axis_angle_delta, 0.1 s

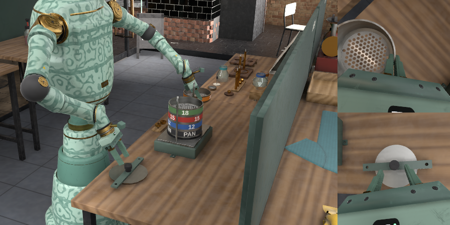R 375 -254 74, 50 9 -86, 18 -98 0, 58. L 446 495 85, 43 25 -87, 50 -87 -1, 5. Base. Camera 1080 -1500 888, -35 85 -39, 92 39 2

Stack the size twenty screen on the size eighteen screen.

right position: 0.0 0.0 0.0
left position: -0.2 -1.7 3.0; rotation: 0.00 0.01 -1.00 1.5; gripper: 0.0
base: 0.0 0.0 0.0
